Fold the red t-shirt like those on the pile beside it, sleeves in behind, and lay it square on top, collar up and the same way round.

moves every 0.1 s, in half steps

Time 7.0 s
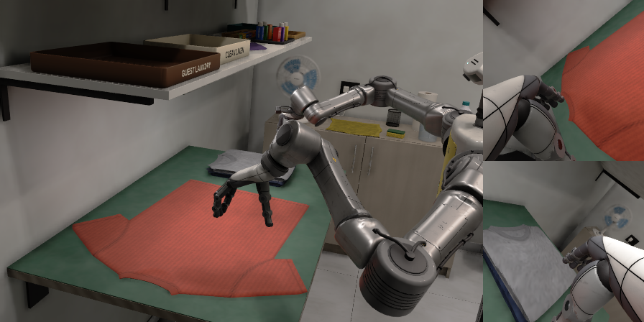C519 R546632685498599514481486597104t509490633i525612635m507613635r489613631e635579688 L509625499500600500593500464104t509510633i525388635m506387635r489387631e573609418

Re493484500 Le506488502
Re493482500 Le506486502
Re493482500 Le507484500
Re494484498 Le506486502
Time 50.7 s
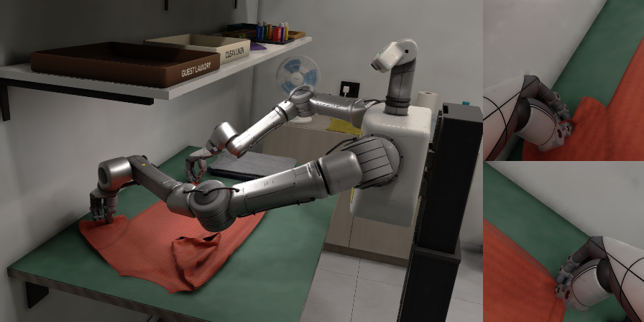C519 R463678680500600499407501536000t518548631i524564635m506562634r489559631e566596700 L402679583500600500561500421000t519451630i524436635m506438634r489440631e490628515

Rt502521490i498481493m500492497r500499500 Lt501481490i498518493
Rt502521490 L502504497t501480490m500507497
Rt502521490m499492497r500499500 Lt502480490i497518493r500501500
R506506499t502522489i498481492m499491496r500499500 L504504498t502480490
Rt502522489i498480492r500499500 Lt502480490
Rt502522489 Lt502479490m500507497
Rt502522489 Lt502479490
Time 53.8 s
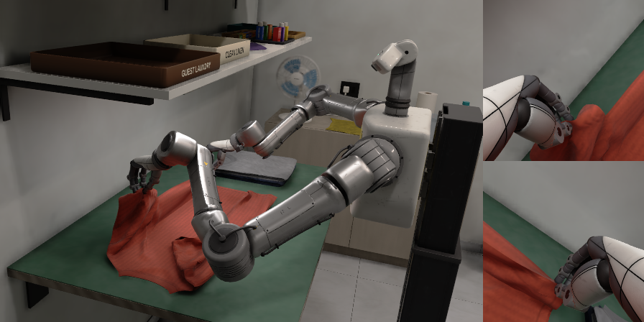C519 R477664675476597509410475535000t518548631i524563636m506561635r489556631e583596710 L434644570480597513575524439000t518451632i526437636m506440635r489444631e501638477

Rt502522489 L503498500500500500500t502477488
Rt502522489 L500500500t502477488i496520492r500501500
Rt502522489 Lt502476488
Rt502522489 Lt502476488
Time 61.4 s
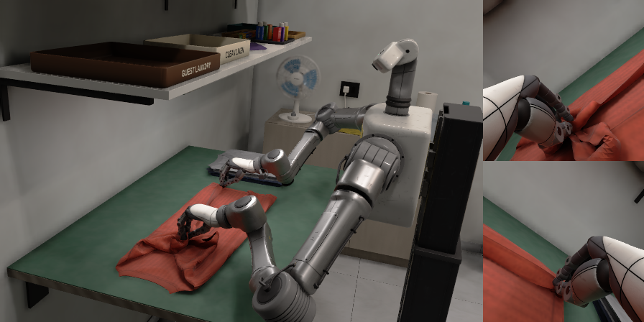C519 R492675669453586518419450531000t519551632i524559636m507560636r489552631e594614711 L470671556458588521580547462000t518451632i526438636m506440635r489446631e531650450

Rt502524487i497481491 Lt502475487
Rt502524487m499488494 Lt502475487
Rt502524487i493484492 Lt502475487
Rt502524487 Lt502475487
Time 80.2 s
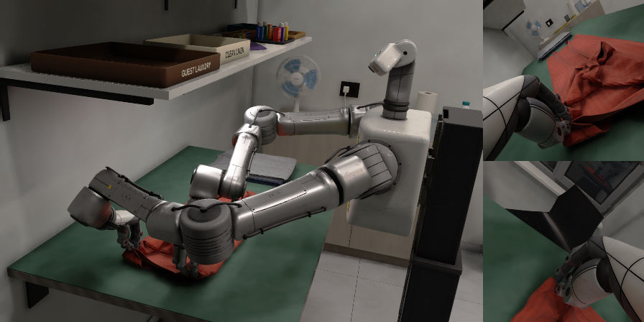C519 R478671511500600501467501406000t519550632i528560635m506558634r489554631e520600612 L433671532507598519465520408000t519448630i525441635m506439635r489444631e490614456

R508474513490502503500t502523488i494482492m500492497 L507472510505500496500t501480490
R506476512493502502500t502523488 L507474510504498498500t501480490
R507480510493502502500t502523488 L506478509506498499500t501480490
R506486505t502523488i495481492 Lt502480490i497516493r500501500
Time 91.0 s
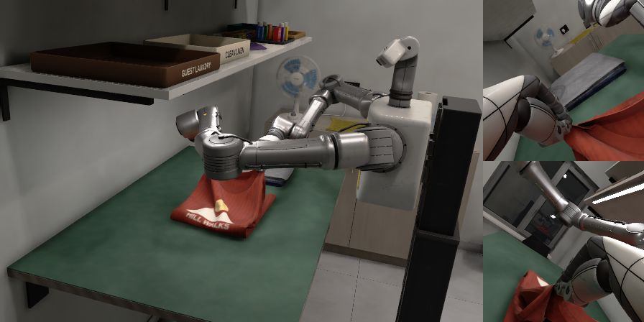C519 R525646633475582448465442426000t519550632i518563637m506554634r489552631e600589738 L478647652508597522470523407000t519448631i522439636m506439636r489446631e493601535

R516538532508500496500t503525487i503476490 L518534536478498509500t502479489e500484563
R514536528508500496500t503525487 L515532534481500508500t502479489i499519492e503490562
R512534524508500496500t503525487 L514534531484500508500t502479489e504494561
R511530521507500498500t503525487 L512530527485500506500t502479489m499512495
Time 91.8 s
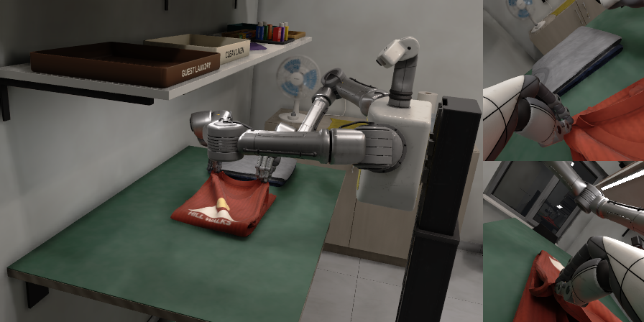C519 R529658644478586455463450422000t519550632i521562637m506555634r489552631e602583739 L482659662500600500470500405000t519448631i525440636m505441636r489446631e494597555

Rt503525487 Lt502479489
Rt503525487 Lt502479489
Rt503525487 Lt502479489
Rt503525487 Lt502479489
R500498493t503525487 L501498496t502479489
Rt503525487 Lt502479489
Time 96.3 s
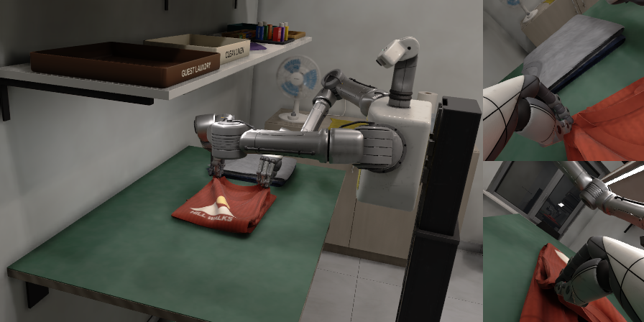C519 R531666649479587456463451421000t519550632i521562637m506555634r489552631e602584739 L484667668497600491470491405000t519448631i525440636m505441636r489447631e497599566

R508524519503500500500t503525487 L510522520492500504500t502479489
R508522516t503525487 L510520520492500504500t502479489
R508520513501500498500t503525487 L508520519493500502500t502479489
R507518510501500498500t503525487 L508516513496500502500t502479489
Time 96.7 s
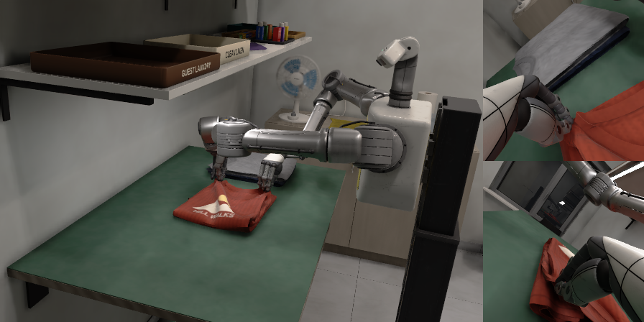C519 R532671653479588457462452421000t519550632i521562637m506555634r489552631e603585739 L485671672496599486470485406000t519448631i525440636m505441636r489447631e500601574

R505512506t503525487 L505510506496500502500t502479489
Rt503525487 L503504502499500502500t502479489
Rt503525487 Lt502479489
Rt503525487 Lt502479489
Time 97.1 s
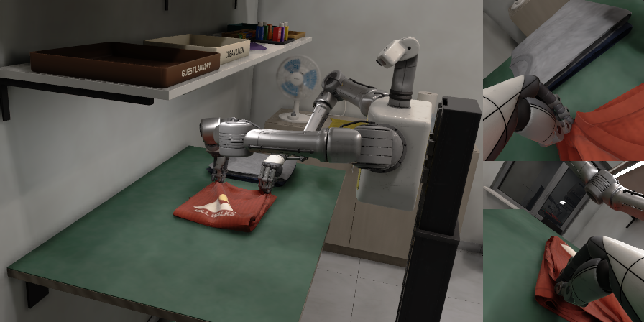C519 R533673655480588457462452421000t519550632i521562637m506555634r489552631e603586739 L486674674495598483470482406000t519448631i525440636m505441636r489447631e501602577

R501498498t503525487 Lt502479489
Rt503525487 Lt502479489
Rt503525487 Lt502479489
Rt503525487 Lt502479489
Rt503525487 Lt502479489
Rt503525487 Lt502479489
Rt503525487 Lt502479489
Rt503525487 Lt502479489
Rt503525487 Lt502479489
Rt503525487 Lt502479489
Rt503525487 Lt502479489
Rt503525487 Lt502479489
Rt503525487 Lt502479489
Rt503525487 Lt502479489
Rt503525487 Lt502479489
Rt503525487 Lt502479489
Rt503525487 Lt502479489
Rt503525487 Lt502479489
Rt503525487 Lt502479489
Rt503525487 Lt502479489
Rt503525487 Lt502479489
Rt503525487 Lt502479489
Rt503525487 Lt502479489
Rt503525487 Lt502479489
Rt503525487 Lt502479489
Rt503525487 Lt502479489
Rt503525487 Lt502479489
Rt503525487 Lt502479489
Rt503525487 Lt502479489
Rt503525487 Lt502479489
Rt503525487 Lt502479489
Rt503525487 Lt502479489
Rt503525487 Lt502479489
Rt503525487 Lt502479489
Rt503525487 Lt502479489
Rt503525487 Lt502479489
Rt503525487 Lt502479489
Rt503525487 Lt502479489
Rt503525487 Lt502479489
Rt503525487 Lt502479489
Rt503525487 Lt502479489
Rt503525487 Lt502479489
Rt503525487 Lt502479489
Rt503525487 Lt502479489
Rt503525487 Lt502479489
Rt503525487 Lt502479489
R503498500t503525487 L503498500t502479489
R505500504t503525487 L502500504497500500500t502479489
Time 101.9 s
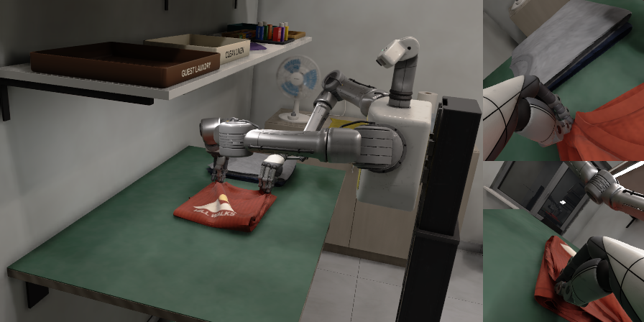C519 R533673655480588457462453420000t519550632i521562637m506555634r489552631e603585739 L486674674495598483470483406000t519448631i525440636m505441636r489447631e501602577

R506502505t503525487 L504500508t502479489
R507502508t503525487 L506500509496500502500t502479489
R505502506t503525487 L504500508t502479489e512496527
R505500504t503525487 L504500505499500502500t502479489
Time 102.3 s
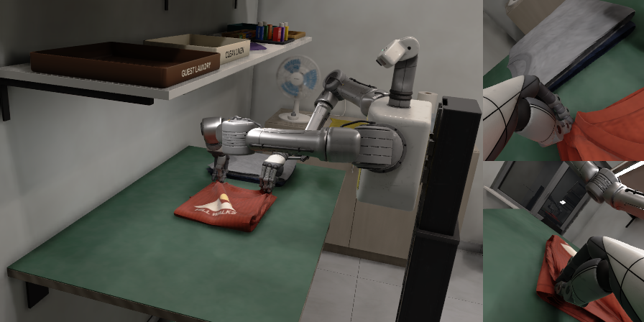C519 R534674657480588457462452421000t519550632i521562637m506555634r489552631e604585739 L486674677494598481470480407000t519448631i525440636m505441636r489447631e503601581

R504500501t503525487 L503500502t502479489
Rt503525487 L501500498t502479489
Rt503525487 Lt502479489
Rt503525487 Lt502479489
Rt503525487 Lt502479489
Rt503525487 Lt502479489
Rt503525487 Lt502479489
Rt503525487 Lt502479489
R501498498t502521489i500479491m499494497r500501500 L501496498t501483491i497517493m501508495r500499500
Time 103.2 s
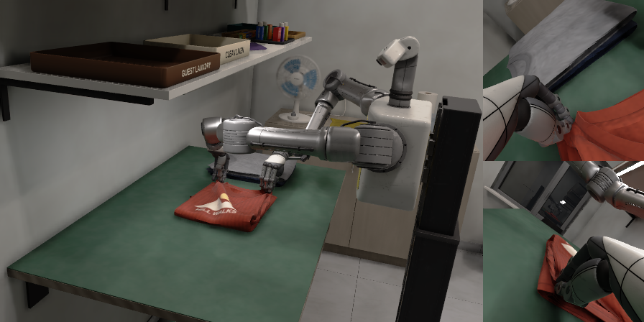C519 R534674658480588457462453421000t519550632i521562637m506555634r489552631e604585739 L486675677494598480470479407000t519448631i525440636m505441636r489447631e504601582

R503496500t500510496i502486495m500498499r500503500 L504496501t500494497i499510496m501505497r500497500
R505494504t499494501i502495498m500505501r500508500 L505496504t498509502i500500499m501498499r500492500
R505494504t498489502i503500499m501507501r500508500 L503494502t497513504i500498500m500498500r500492500
R502494504t498488502i501499498r500507500 L503494502t497515504m500496500r500493500
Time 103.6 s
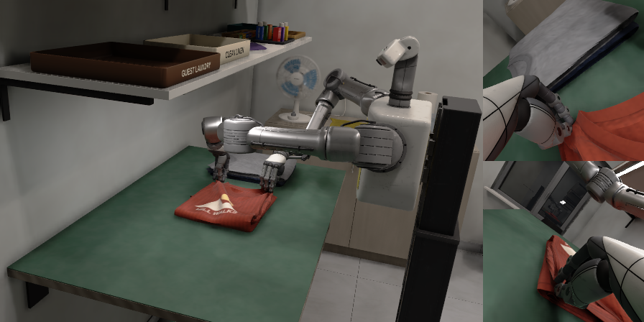C519 R535673659480588457462453421000t518546633i524561636m506559635r489558631e605584740 L487674678494598480471479407000t518454632i525440635m506440635r489440631e504601583

R502492504t498489502i502501499m500505501r500504500 L504494501i500497500
R503492502t499495501i501502500r500504500 L504494501i500497500m500496500r500496500
R504494501t500498500i500503500 L505494504t500502500i500497500
R503494502t500499499i499504500m500503500r500504500 L505494504
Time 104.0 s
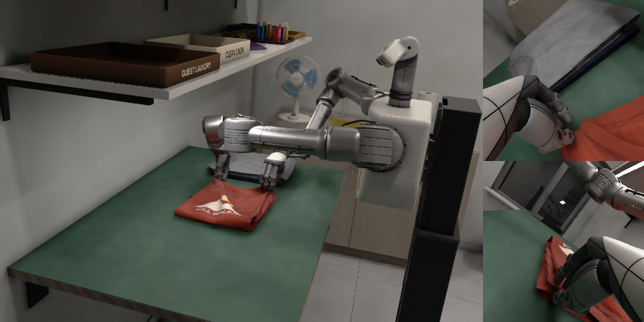C519 R535672660480588457462453421011t516536635i525563635m506563635r489564631e606582740 L487673679494598480470479407011t516463635i525436636m506436635r489435631e505601584

R503494502t500498500r500503500 L503494502t500502500i500498500m500499500r500499500
R503490502t500498500m500503500r500503500 L503490502t500502500i500498500m500498500r500498500
R503482502i500502500 L504482501t500502500i500497500m500498500r500498500
R503476502t500497500i500504500m500503500r500504500 L504476501t500502500m500497500r500497500
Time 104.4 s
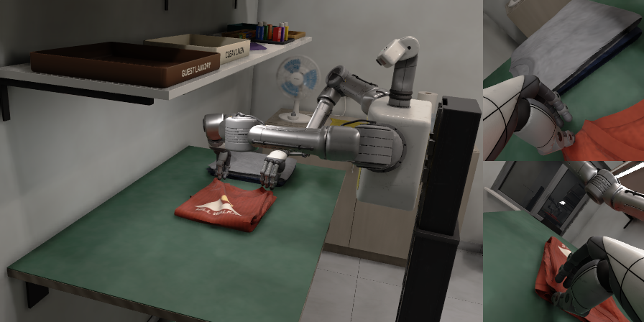C519 R536670661480588457462452421015t516535634i524566635m506567635r489567631e607580740 L488671681494598480470479407016t516465635i525433636m506434635r489433631e505600585

R504476501m500503500e498474496 L504474501t500502500i500498500
R501482498501504498500t500497500m500503500e500482497 L503480500500498500500t500502500i500498500m500498500r500498500
R498490493504510495500e510502503 L499488494503496500500t500502500m500498500r500498500
R498494489506516492500t500497500i500503500m500503500r500503500e518514506 L497494490503494500500t500502500i500498500m500498500r500498500
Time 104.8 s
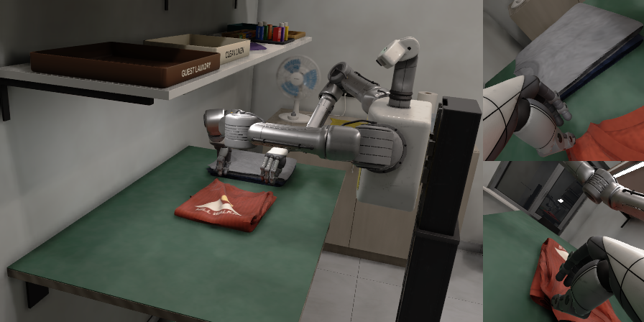C519 R536667661480589459459454421022t515532634i524570635m506570635r489570631e609577740 L488667681494598481472480406020t516467635i525431636m506431635r489431631e504598584

R500496487506520492500 L497496490504492498500t500502500i500498500m500498500
R499496484509522492500t500497500i500503500m500503500r500503500 L497496490506490499500t500502500i500498500m500498500r500498500
R501496483510524490500 L497496490507490500500i500498500
R502496481508524489500t500497500i500503500m500503500r500503500 L494494488507490500500t500502500i500498500m500498500r500497500
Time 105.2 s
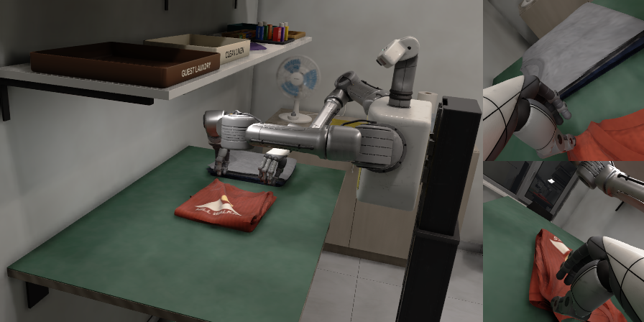C519 R535666658481593468443463427028t515529634i524573635m506573635r489574631e618589743 L487667680496599484478484404025t515470635i525429636m506429635r489428631e502597580

R499496484508528489500m500502500r500502500 L494494488506488499500r500498500
R498496483510530490500t500497500i500503500m500503500r500503500 L495496486506488499500t500503500i500498500m500498500r500498500
R496496482510530490500t500499500r500501500 L495496486507488500500t500502500e490496480
R495496481510530487500t500497500i500503500m500503500r500503500 L495494486508488499500t500502500i500498500m500498500r500498500
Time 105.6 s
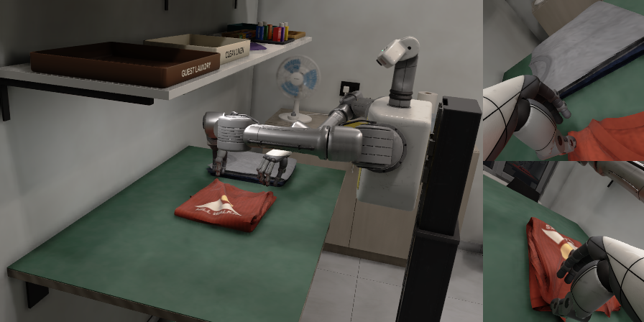C519 R535666656484596478425474439034t515526634i524576635m506576636r489576631e624607742 L485667677497599489487488402030t515472635i525426636m506427635r489426631e500597574

R497496480510530487500t500498500i500502500r500502500 L494494488507488498500
R497496480511528488500t499496500i500503500m500502500r500503500e452502494 L495496486506488499500t500502500i500498500m500497500r500498500
R497496480510526490500t499494500i500505500m500505500r500505500e421430498 L498496489506490499500t499505500i500495500m500495500r500495500
R496494482508524489500t500498500i500502500m500502500r500502500e404382495 L496496489506490499500t500502500i500499500m500499500r500499500
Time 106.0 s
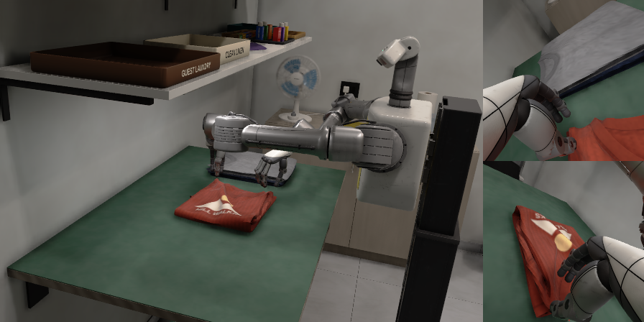C519 R534666653489599487413484453039t514523634i525579635m506578636r489579631e613606741 L484666676498600493495493400033t515474635i525425636m506424635r489424631e498596569

R497496485508526489500t499496500i500504500m500504500r500504500e395366483 L494496488506488499500t499504500i500497500m500497500r500497500
R498496486508526489500t500499500i500501500m500501500r500501500e393364466 L497494488507490500500t500501500i500499500m500499500r500499500
R500496487508522489500t499495500i500504500m500505500r500505500e401378452 L498494489507492500500t499504500i500496500m500496500r500496500
R498496489507520488500t500499500i500501500m500501500r500501500e414396447 L499494492506492499500t500501500i500499500m500499500r500499500
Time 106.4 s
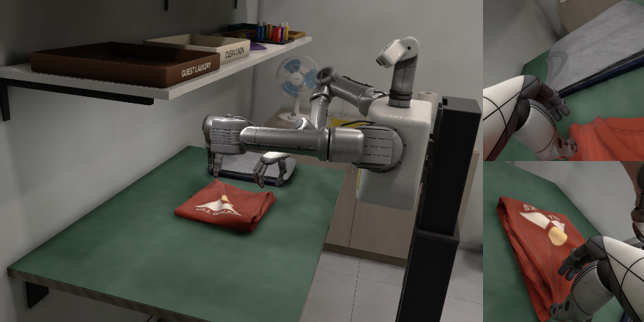C519 R533665650495600496404494472048t513519634i525583635m507583636r489583631e591579734 L483665674499600498503498400041t514477635i525421636m506421636r489420632e496597564

R498498489506518489500t499496500i500504501m500504500r500504500e424414442 L499496492504492498500t499504500i500497500m500497500r500497500
R499496492505514494500t499494500i500506501m500506500r500506500e444432452 L500496493503494500500t499506500i500494500m500494500r500494500
Ri500506500 L501498496t499509500i500491500m500491500r500491500
R501498498501502498500r500504500 Lt499508500i500492500m500492500r500492500
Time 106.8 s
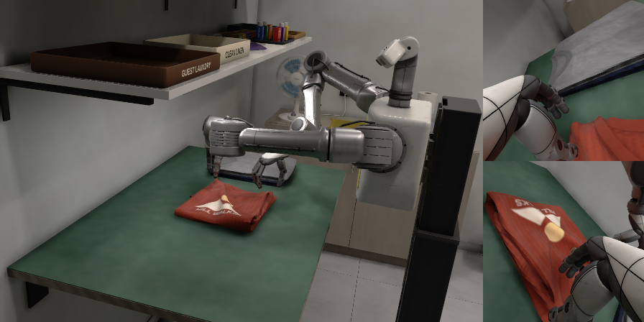C519 R533665649499600499402499481060t512513634i525589636m507589636r489590631e580565725 L483665673500600500508500400053t513484635i525414636m506414636r489414632e496597562

R503500500
hold
L501498496
R496498495 L496498492 B499499499
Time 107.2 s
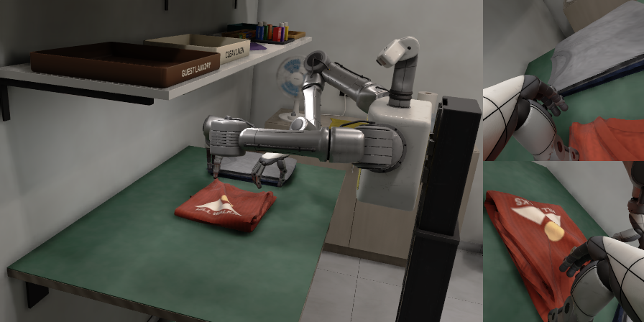C519 R533665649500600499402500482062t512512634i525590635m507590636r488591631e580565725 L483665673500600500508500400063t512489635i525410636m506410636r489409632e496597562

R493498492503498500500 L490498490500498500500 B498499497
R490498490 L487498488 B496498495
R484498488500498500500 L483498482500498500500 B495497493
R479498484499496502500 L479498479500496500500 B494496492
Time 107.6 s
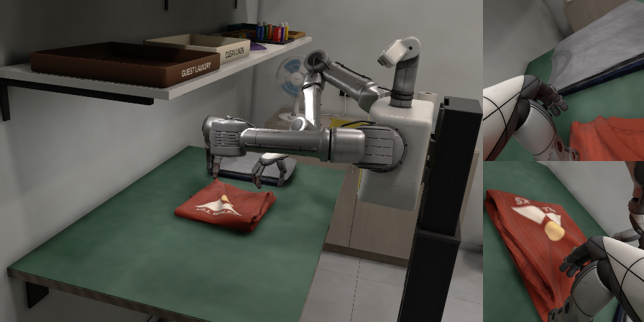C519 R533665649500600500402500482062t512512634i525590635m507590636r488591631e580565724 L482665673500600500508500400063t512489635i525410636m506410636r489409632e497597562

R476498482499496502500 L474496475500496500500 B493496490
R473498479500496500500 L469498471500496500500 B491495489
R467498477500494500500e469490474 L464498468502494501500 B490495487
R465498476500494500500 L459496464502494501500 B489494486
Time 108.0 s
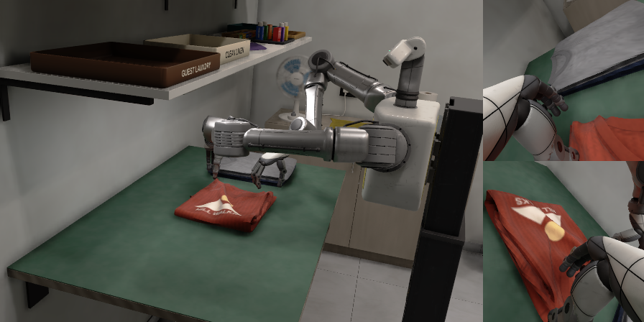C519 R533665649500600500402500481062t512512634i525590635m507590636r488591631e584564722 L482665673500600500508500400063t512489635i525410636m506410636r489409632e499597562

R462498474500494500500 L458496463500494500500e496494479 B488494485
R461498473500494500500 L455498460500494500500 B488493484
R459498471500494503500 L455498460500494500500 B487493483
R455498470500494503500 L451500458500492500500 B486492482
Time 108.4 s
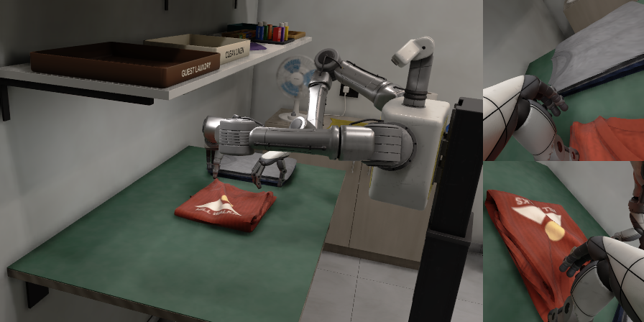C519 R533665649500600500402500481062t512512634i525590635m507590636r488591631e589563719 L482665673500600500508500400063t512489635i525410636m506410636r489409632e503596563

R453498469500494500500 L450498457499492502500 B486492482
R456496469500492500500e465494463 L448496456499492502500 B486492481
R454498468499492502500e465496463 L448498456500492500500e496498479 B486493481
R453498469499492502500 L447498454500494500500 B486493481
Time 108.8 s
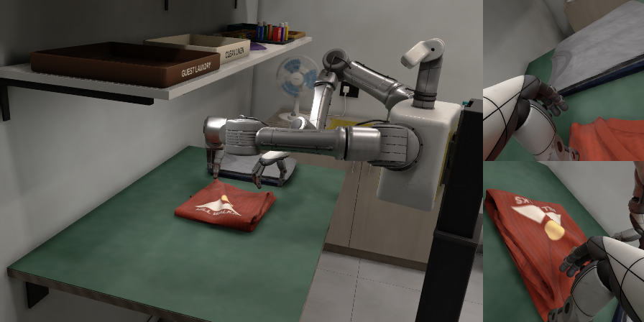C519 R533665649501600500402500482062t512512634i525590635m507590636r488591631e596561714 L483665673500600500508500400063t512489635i525410636m506410636r489409632e507596565

R455496470502494501500 L446496456500494500500 B486492482
R456498472502494501500 L451500458500492500500 B486492482
R457498470499494502500 L453498459500492500500 B486492482
R459498471499494502500 L453498462500494500500 B487493483
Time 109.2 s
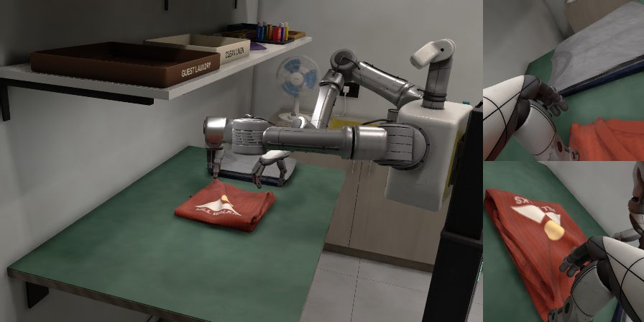C519 R533665649500600500402500482062t512512634i525590635m507590636r488591631e603561710 L483665674501600500508500400063t512489635i525410636m506410636r489409632e512596567

R462498474499494502500 L457498465499494502500 B488493485
R464498478502494501500 L458496466499494502500e498498493 B489494485
R466498479502494501500 L463498469500494500500e499498492 B489494486
R470498480499496502500 L469496471 B490495488
